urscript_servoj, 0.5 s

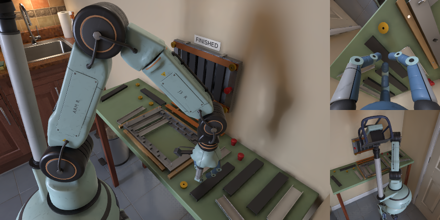R joints 36 12 120 9 41 -62, 309 -235 67, 0 1 -100, 94 33 0, 19, tips 0 -18 146, 15 9 146, -15 9 146. Torso joints 252. Base. Camera -67 -503 677, 50 63 -59, 78 -63 -2
servoj([0.6365, 0.2109, 2.0975, 0.1516, 0.7133, -1.0803])
rq_move(221)
set_thumb([0.000, -0.018, 0.146])
set_index([0.015, 0.009, 0.146])
set_middle([-0.015, 0.009, 0.146])
set_torso([0.252])
set_base([0.000, 0.000, 0.0000])

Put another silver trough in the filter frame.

servoj([0.8696, 0.3701, 1.8713, 0.1741, 0.8065, -0.9019])
set_index([0.015, 0.008, 0.147])
set_middle([-0.014, 0.009, 0.146])
